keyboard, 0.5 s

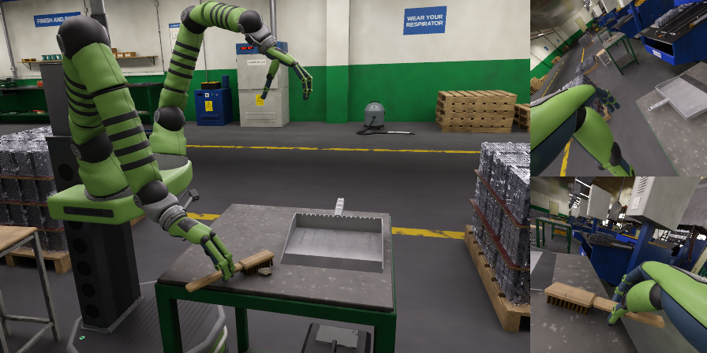R -113 460 795, 44 89 -8, 54 -34 -77, 18, tips 15 27 147, 22 60 144, 5 60 144. L 56 119 1294, 0 100 0, -96 0 27, 118, tips 15 27 141, 23 -110 144, 6 -110 144. Camera 485, -1 29 96, 100 4 0

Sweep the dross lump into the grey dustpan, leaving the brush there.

R> d57 f1 s51 q17 x15
